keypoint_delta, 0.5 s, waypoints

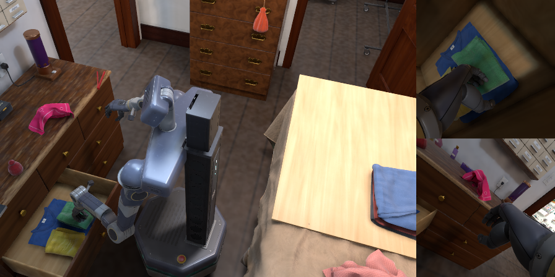R -453 1306 1290, -41 91 9, -88 -42 20, 29, tips 15 25 124, 21 69 125, 4 69 125, -13 69 122, -28 71 110. L -569 1676 915, 42 90 -13, 86 -44 -26, 49, tips 15 -15 125, 21 -79 126, 4 -79 126, -12 -80 121, -28 -82 110. Base. Camera 1749, 3 75 66, 100 -4 0

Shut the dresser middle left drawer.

R500500500496498501504502499t500500500i500500500m500500500r500500500l500500500 L504463498497504502487503504t500501500i500499500m500499500r500499500l500499500 B500500500
